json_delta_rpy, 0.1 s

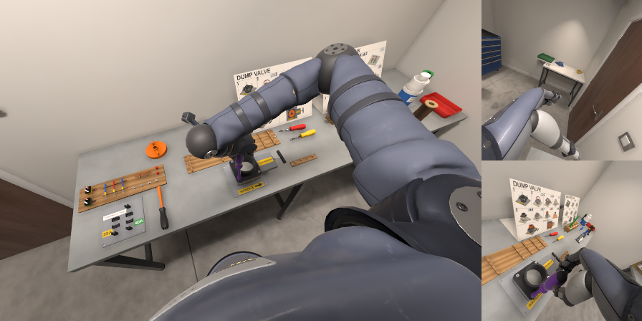R 432 -149 1127, 8 -6 -99, 32 -95 8, 21, tips 15 29 124, 23 65 125, 6 63 125, -11 43 56, -22 42 51. L 399 406 1462, 74 40 -54, 48 -88 0, 96, tips 15 12 123, 21 -106 124, 4 -106 125, -13 -107 122, -28 -104 102. Base. Head -22 57. Camera 115 -24 1614, 50 -21 -84, -38 -92 0

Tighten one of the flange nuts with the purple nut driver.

{"right": {"position": {"x": 0.8, "y": -1.0, "z": 0.4}, "rotation": {"roll": 0.1, "pitch": 0.0, "yaw": 10.1}, "grip": 0.06}}
